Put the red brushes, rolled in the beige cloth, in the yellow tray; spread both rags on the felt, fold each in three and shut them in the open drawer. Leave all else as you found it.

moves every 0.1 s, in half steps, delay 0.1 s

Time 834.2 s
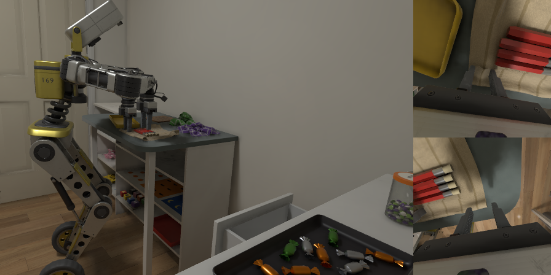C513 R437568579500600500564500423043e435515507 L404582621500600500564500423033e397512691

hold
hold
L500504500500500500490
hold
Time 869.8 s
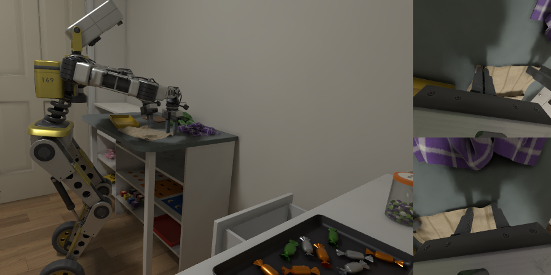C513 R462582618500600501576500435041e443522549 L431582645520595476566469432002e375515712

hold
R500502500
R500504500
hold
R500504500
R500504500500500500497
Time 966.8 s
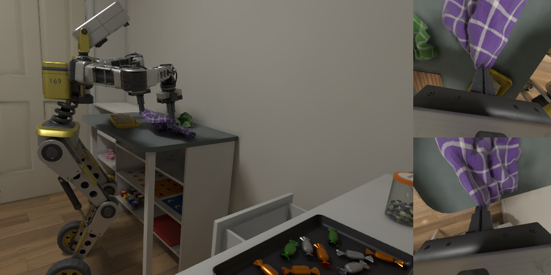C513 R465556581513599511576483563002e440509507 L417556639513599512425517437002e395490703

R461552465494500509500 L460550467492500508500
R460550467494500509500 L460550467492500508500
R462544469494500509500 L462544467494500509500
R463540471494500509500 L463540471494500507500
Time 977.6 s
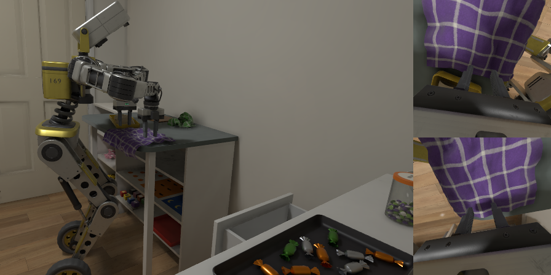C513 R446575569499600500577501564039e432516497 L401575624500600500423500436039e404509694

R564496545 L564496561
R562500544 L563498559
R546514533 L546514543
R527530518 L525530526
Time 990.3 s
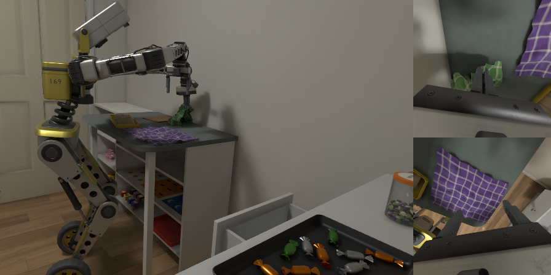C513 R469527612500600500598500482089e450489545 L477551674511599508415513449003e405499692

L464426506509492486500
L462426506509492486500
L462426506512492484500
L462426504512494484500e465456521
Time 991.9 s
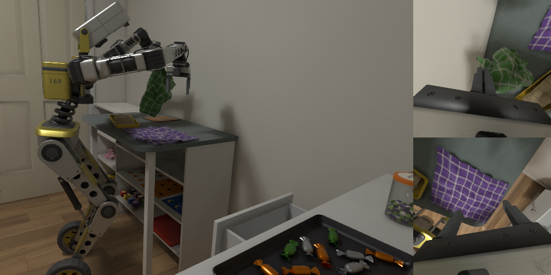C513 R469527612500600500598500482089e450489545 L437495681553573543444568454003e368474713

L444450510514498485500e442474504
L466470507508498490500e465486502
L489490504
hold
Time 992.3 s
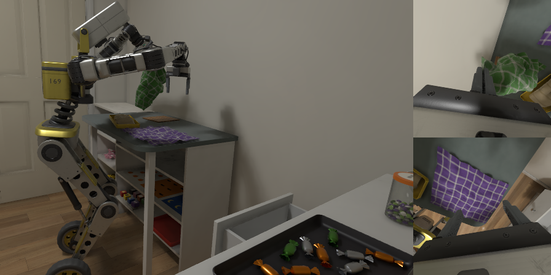C513 R469527612500600500598500482089e450489545 L427487683559564549451577459003e358470715

hold
hold
hold
hold
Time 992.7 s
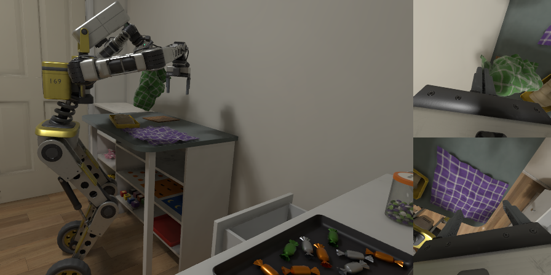C513 R469527612500600500598500482089e450489545 L428487683559564549451577458003e358470715

hold
hold
hold
hold
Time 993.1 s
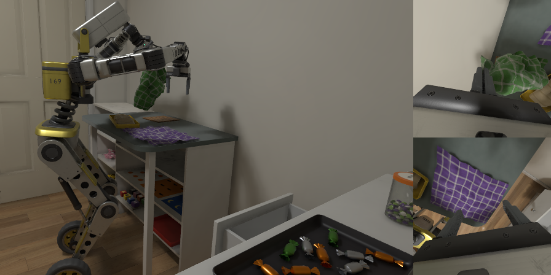C513 R469527612500600500598500482089e450489545 L428487683559564549451577458003e358470715

hold
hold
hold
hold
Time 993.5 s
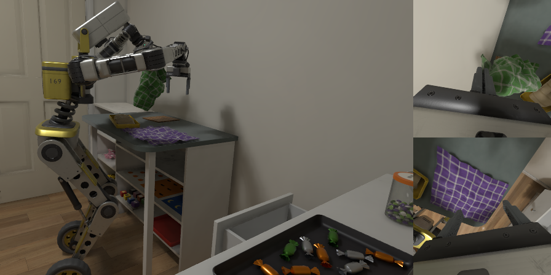C513 R469527612500600500598500482089e450489545 L428487683559564549451577458003e358470715

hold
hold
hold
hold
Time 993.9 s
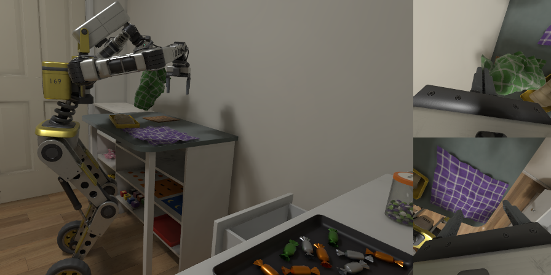C513 R469527612500600500598500482089e450489545 L428487683559564549451577458003e358470715

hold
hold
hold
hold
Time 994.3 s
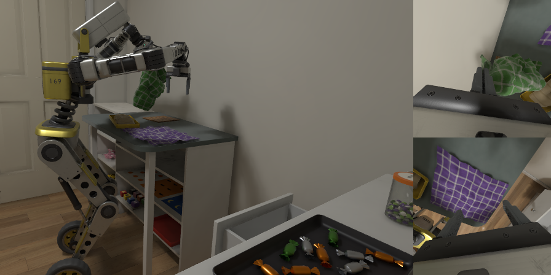C513 R469527612500600500598500482089e450489545 L428487683559564549451577458003e358470715

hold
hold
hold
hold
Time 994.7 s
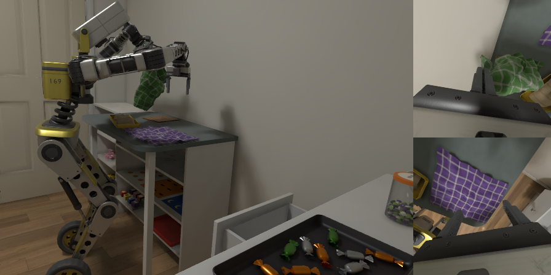C513 R469527612500600500598500482089e450489545 L428487683559564549451577458003e358470715

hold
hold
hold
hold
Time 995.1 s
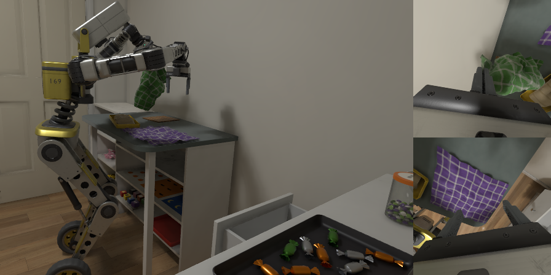C513 R469527612500600500598500482089e450489545 L428487683559564549451577458003e358470715

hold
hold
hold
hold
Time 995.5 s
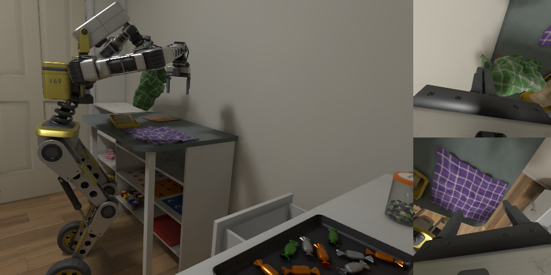C513 R469527612500600500598500482089e450489545 L428487683559564549451577458003e358470715

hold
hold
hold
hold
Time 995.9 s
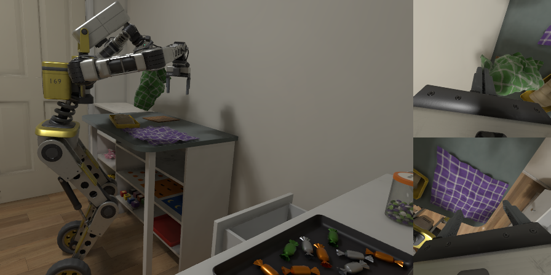C513 R469527612500600500598500482089e450489545 L428487683559564549451577458003e358470715

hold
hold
R495522505507508495503
R488546510516518491505
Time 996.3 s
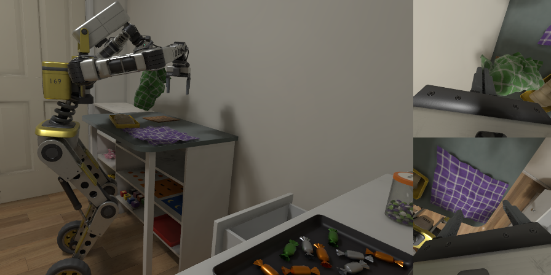C513 R469528612501600501598499482091e450489545 L428487683559564549451577458003e358470715

R486558509519524488500
R486556509519524488503
R486554509519522488500
R486554509519522488503
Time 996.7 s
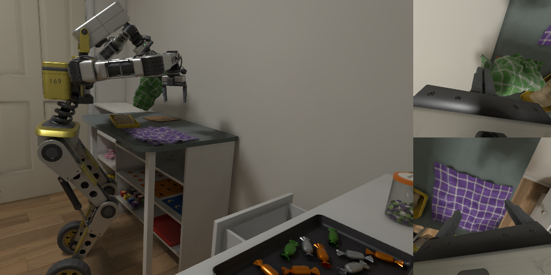C513 R466540615511599513594495465097e450496537 L428487683559564549451576458003e358470715

R486554509519522488500
R486554509519522488500
R486554507519522488500e497524477
R486554507519522490505
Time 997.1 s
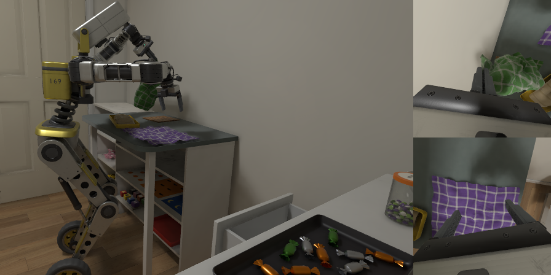C513 R463551616523594524586492449100e450502532 L428487683559564549451576458003e358470715

R488554508519524490500
R488554508519524488500
R488554508519522488500
R488554508519522490500
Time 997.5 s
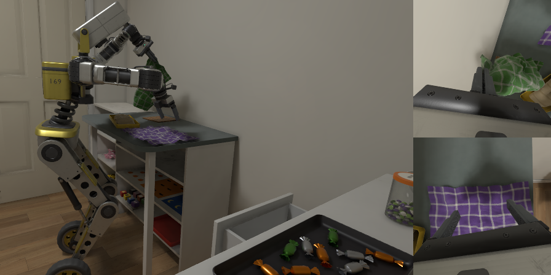C513 R460563618535588532575494435105e450509529 L428487683559564549451576458003e358470714

R494554509513518495500
R500556510508512500500
R504558511505510503500
R502556509505510503500
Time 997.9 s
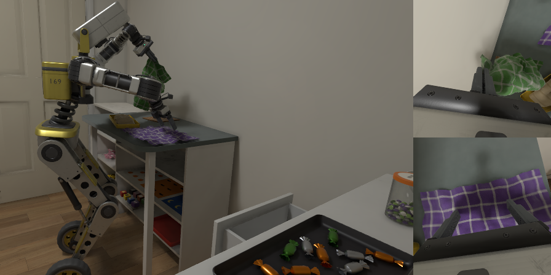C513 R459573620542584535568497426105e449519530 L428487683559564549451577458003e358470714

R501534504
R502512500
hold
R500500500
hold
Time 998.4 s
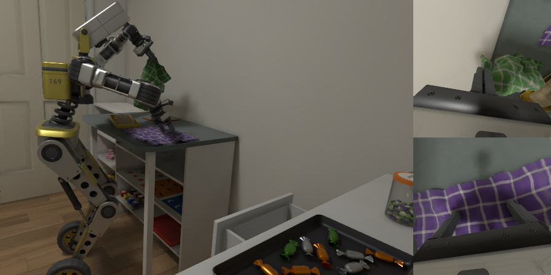C513 R459581621542584535564500423105e448524531 L428487683559564549451577458003e358470714

R500500500
R500502500
R500504500
R503504503
R517504516
R534504530
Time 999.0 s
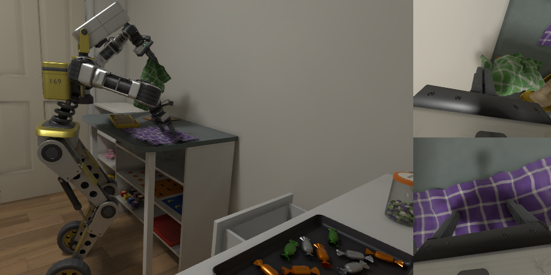C513 R460581621542584535564500423105e448524531 L428487683559564549451577458003e358470715

R543504538
R545504539
R545504539
R544506540
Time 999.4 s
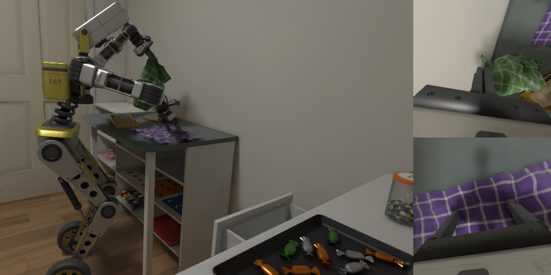C513 R467581628542584535564500423105e449524538 L427487683559564549451577458003e358470715

R544506540
R545506539
R545506539
R545506539
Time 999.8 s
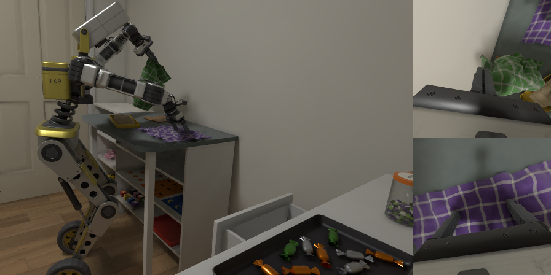C513 R477581637542584535564500423105e450524546 L427487683559564549451577458003e358470715

R545506539
R544506540
R544506540
R544506540
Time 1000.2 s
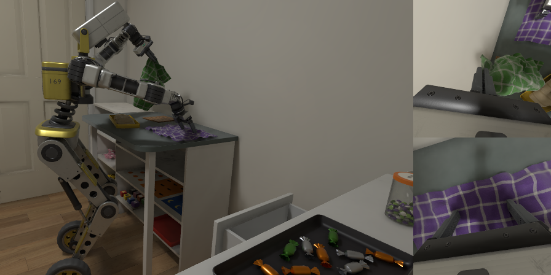C513 R486581645542584535564500423105e449525555 L427487683559564549451577458003e358470714

R545506539
R545506539
R545506539
R544506540500500500500
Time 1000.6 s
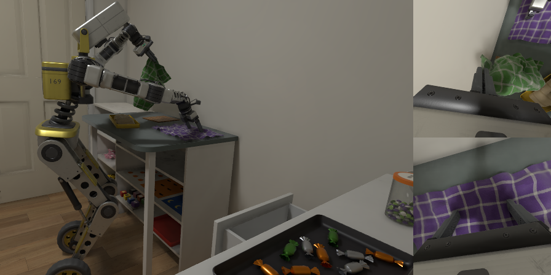C513 R494581652542584535564500423105e447525566 L427487683559564549451577458003e358470714

R542506540
R539506537
R526506522
R510506508
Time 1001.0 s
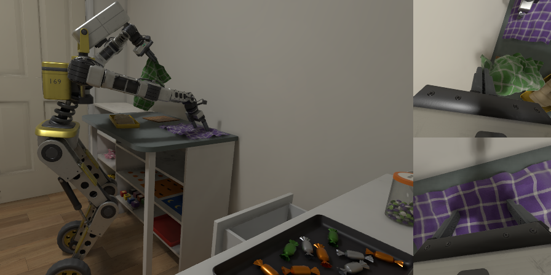C513 R503581661542584535564500423105e441524581 L427487683559564549451577458003e358470714

hold
hold
hold
R498498500500500500493
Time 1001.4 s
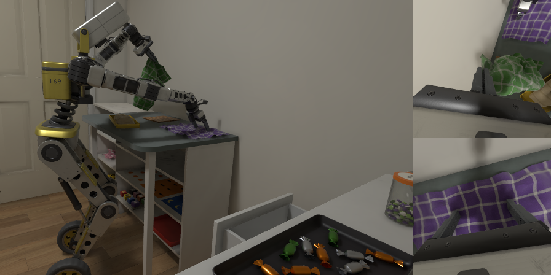C513 R504581661542584535564500423105e439524584 L427487683559564549451577458003e358470714

R492478492495496503500
R483456486491492504490
R478440481489490506491
R474442478489488506500
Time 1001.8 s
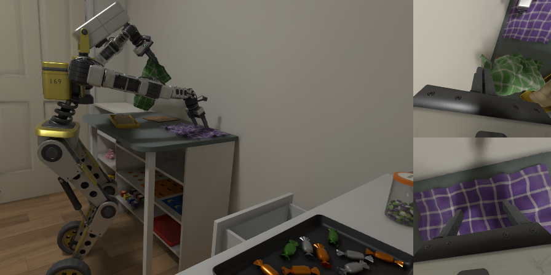C513 R501575659539586533567498426089e442522581 L428487683559564549451577458003e358470715

R473450474492482507500
R470460469498474508500
R468464466502470509500
R468462466503470507496
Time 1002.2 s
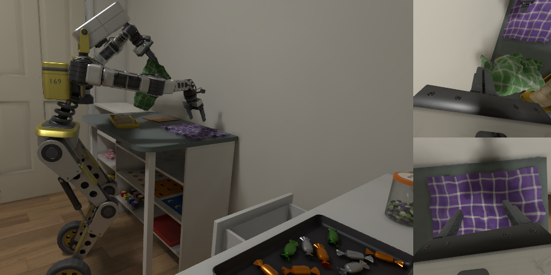C513 R495565653530589535578499437089e447517571 L428487683559564549451577458003e358470715

R467464466503470507500e516488444
R467464466502470509500e512486447
R468464466500468508500
R468464466500468508497
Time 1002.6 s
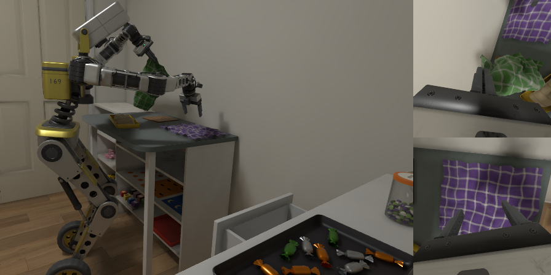C513 R488557646517590541590504456085e450515558 L428487683559564549451577458003e358470715

R468464466503470507500
R469464464503470507500
R469464464502470509500
R469464464502470509497
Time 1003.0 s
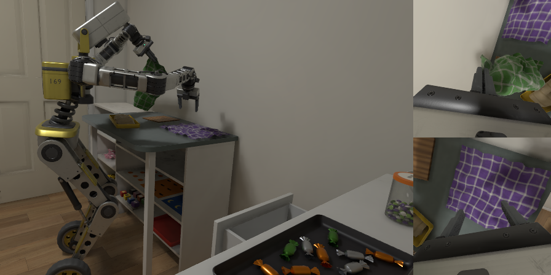C513 R481549638502589545597509478082e451514550 L428487683559564549451577458003e358470715

R467464464500470508500
R467464464503470507500
R469468475512474509500
R470476485520476511500
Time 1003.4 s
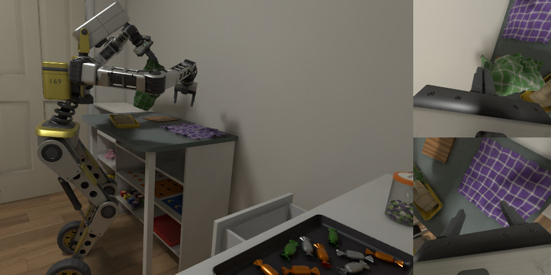C513 R475541631488588546599514499079e451512544 L428487683559564549451577458003e358470715

R469480491525478510500
R469480493525478510500
R469478491526478510500
R470476489526478510500e493518474
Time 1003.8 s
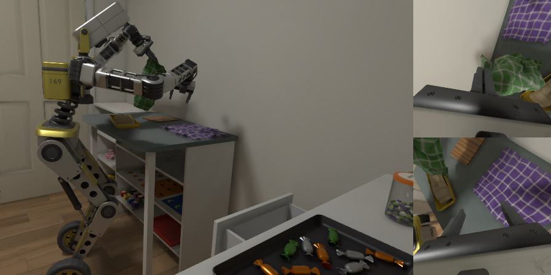C513 R468536629473577557596520519079e451517538 L428487683559564549451577458003e358470715

R468476489526480510500
R468476489525478510500
R468478489525478510500
R470478489526478510500
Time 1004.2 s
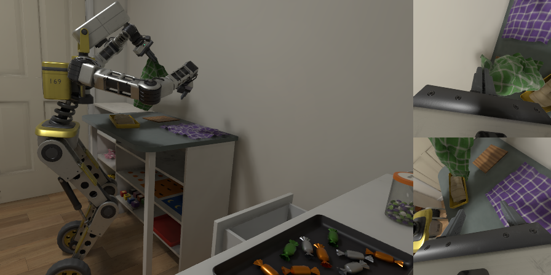C513 R461531626458563565590521538079e449521533 L428487683559564549451577458003e358470715

R470476487526478510500
R472476488525480510500
R481486492515488505500
hold
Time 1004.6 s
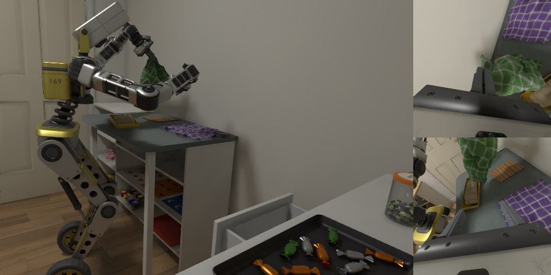C513 R455527624444548568582518554079e447527531 L428487683559564549451577458003e358470715

hold
hold
B496500500
B483500500
B467500500
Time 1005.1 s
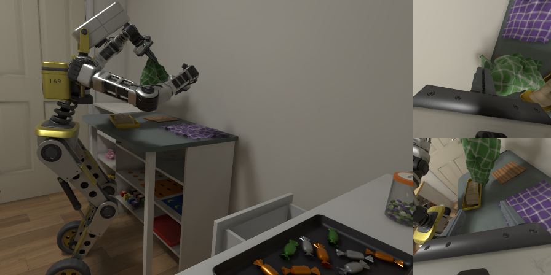C513 R454527623444547568582518555079e447527531 L427487683558565549451576458003e357470714

B455500500
R496496499500500500500 B451500501
R500500500 B457500501
B471500500
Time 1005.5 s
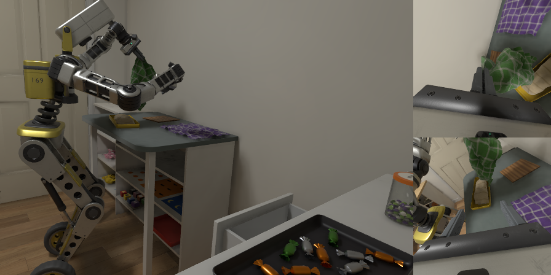C513 R436526618444547568582518555079e431527526 L409487677559564549451577458003e341470709

B488500500
hold
hold
hold
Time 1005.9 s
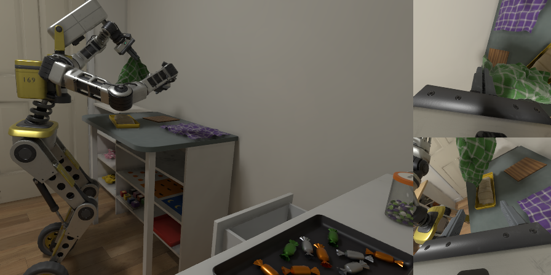C513 R431527616444547568582518555079e423527523 L404487675558564549451576458003e334470707

hold
hold
hold
hold
